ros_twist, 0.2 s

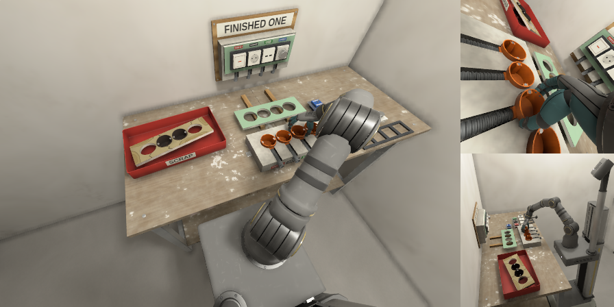R 393 -319 66, 0 2 -100, 80 60 1, 58, tips 13 5 105, 20 75 106, 5 76 105. Base. Camera 7 133 642, 54 -19 -82, -34 -94 0

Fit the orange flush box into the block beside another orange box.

twist: {linear: {x: 0.005, y: 0.002, z: -0.008}, angular: {x: 0.00, y: 0.00, z: 0.00}}
gripper: {position: 0.043}
thumb: {thumb_x: 0.000, thumb_y: 0.000, thumb_z: 0.000}
index: {index_x: 0.000, index_y: 0.000, index_z: 0.000}
middle: {middle_x: 0.000, middle_y: 0.000, middle_z: 0.000}
cmd_vel: {linear: {x: 0.000, y: 0.000}, angular: {z: 0.00}}
